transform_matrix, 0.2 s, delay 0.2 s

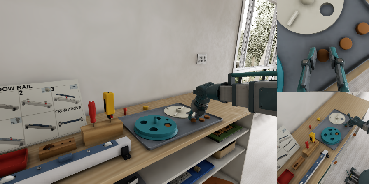R 675 -214 42, 46 -31 -83, -56 -83 0, 30. Base. Camera 191 469 397, 82 -52 -25, -54 -84 -1
matrix: 0.691 -0.557 0.461 0.675 -0.464 -0.831 -0.308 -0.214 0.555 -0.001 -0.832 0.042; gripper: 0.030
base: 0.000 0.000 0.000

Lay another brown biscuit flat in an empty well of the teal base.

matrix: 0.745 -0.448 0.494 0.684 -0.371 -0.894 -0.252 -0.132 0.555 0.004 -0.832 0.076; gripper: 0.027
